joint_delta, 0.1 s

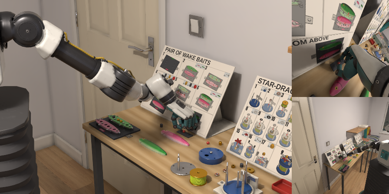R joints -6 53 59 21 -75 110, 199 -738 14, 0 0 -100, -53 -84 0, 8, tips 17 31 107, 18 63 108, 6 44 74, -9 40 66, -21 39 59. Torso joints 443. Base. Camera -1388 -242 837, 91 -19 -38, -22 -98 -2

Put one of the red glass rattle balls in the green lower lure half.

R513488481486509494501t500500500i500500500m500500500r500500500l500500500 B500500500
